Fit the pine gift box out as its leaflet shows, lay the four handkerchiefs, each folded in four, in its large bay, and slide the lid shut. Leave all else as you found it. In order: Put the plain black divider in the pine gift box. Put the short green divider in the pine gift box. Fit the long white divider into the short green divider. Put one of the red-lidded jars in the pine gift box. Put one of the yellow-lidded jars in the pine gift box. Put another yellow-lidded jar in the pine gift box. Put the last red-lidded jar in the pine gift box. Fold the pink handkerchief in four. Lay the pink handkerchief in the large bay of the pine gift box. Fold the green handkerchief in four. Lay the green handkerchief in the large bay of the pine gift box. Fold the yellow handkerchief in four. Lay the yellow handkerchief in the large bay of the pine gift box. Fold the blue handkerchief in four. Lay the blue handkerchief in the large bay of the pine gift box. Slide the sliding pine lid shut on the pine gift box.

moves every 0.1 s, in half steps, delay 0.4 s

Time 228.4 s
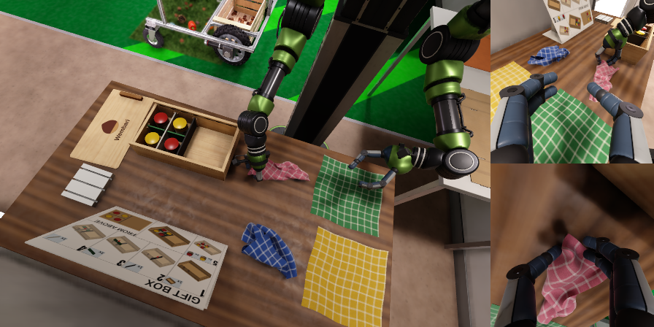C565 R523699331500600500466500594031t500475645i512524647m488524647e550601415 L600653311416547473472505596045t500532645i512470646m488470646e655600391

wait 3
Rt500505500i500495500m500496501
hold
Rt500505500i500495500
Rt500505500i500495500m500495500
R501502501t500505500i500495500m500495500
Rt500505500i500495500
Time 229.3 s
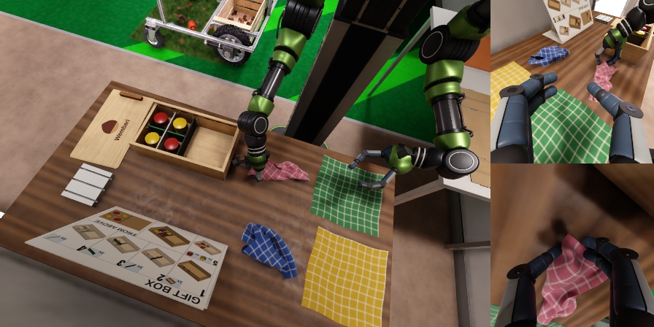C565 R523699331500600500466500594028t500477645i512522647m488523646e550601415 L600653311416547473472505596045t500532645i512470646m488470646e655600391

Rt500505500i500495500m500496500
Rt500505500i500495500m500496501
R501502504t500505500i500495500
Rt500505500i500495500m500496501
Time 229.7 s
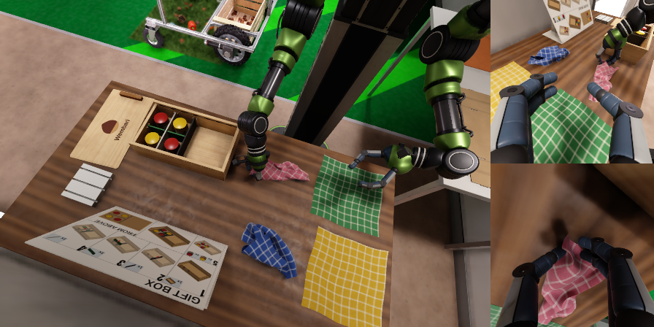C565 R523699331500600500466500594017t500483645i512516647m488518646e550601415 L600653311416547473472505596045t500532645i512470646m488470646e655600391

Rt500505500i500495500m500495500
Rt500505500i500494500m500495500
Rt500505500i500494500m500495500
Rt500505500i500494500
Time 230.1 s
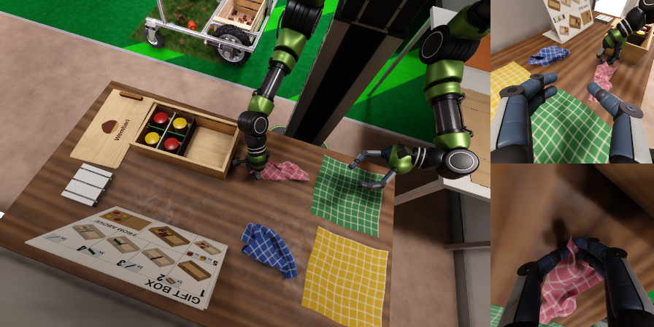C565 R523699331500600500466500594006t500489645i512511647m488513646e550601415 L600653311416547473472505596045t500532645i512470646m488470646e655600391

Rt500506499i500494499m500495500
R501504504501500499500t500505499m500495500
Rt500502499m500494500
R501504504t500503498i500496498m500498499
